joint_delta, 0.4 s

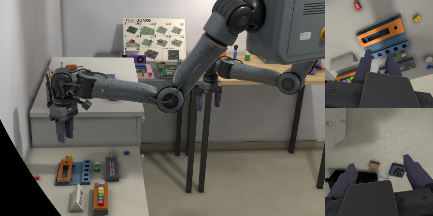R joints 13 -6 -27 82 1 -97 26, 462 -27 875, 0 0 -100, 0 -100 0, 94. L joints 14 25 57 75 6 -104 -34, 296 727 953, 0 -1 -100, 53 -85 1, 30. Torso joints 550. Base. Camera -1063 1198 1641, 78 -50 -37, -52 -85 4

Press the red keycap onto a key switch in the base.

R500500500500500500500500 L617658440257595558678500
